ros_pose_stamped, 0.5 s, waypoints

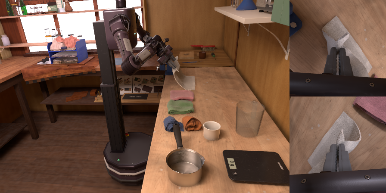R 411 -84 1047, 65 0 -76, -60 -62 -51, 3. L 411 121 1048, 65 1 -76, 54 -71 45, 4. Base. Camera 406 -1594 1514, -13 90 -42, 99 11 -7
right_pose: {position: {x: 0.4110, y: -0.0836, z: 1.0472}, orientation: {x: -0.846, y: 0.408, z: -0.309, w: 0.150}}
right_gripper: {position: 0.0032}
left_pose: {position: {x: 0.4110, y: 0.1209, z: 1.0479}, orientation: {x: 0.867, y: 0.361, z: 0.320, w: 0.129}}
left_gripper: {position: 0.0039}
base: {forward: 0.0000, left: 0.0000, turn_left: 0.000}

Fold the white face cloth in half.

right_pose: {position: {x: 0.3608, y: -0.0835, z: 1.0148}, orientation: {x: -0.860, y: 0.416, z: -0.265, w: 0.130}}
right_gripper: {position: 0.0000}
left_pose: {position: {x: 0.3609, y: 0.1201, z: 1.0159}, orientation: {x: 0.883, y: 0.366, z: 0.271, w: 0.111}}
left_gripper: {position: 0.0000}
